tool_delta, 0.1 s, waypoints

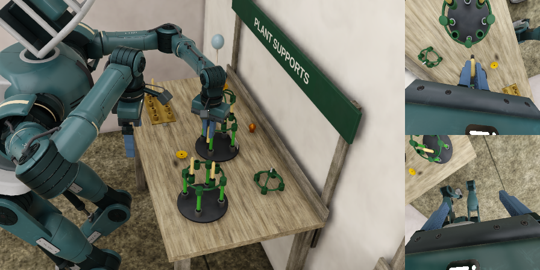R -142 679 829, 1 100 0, -1 0 -100, 110. L 54 862 1081, -1 100 1, -88 -2 47, 9. Base. Camera 1740, 2 63 78, 100 -4 0

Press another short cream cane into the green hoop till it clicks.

R500500501500499500500 L535449505501500500491 B500499500
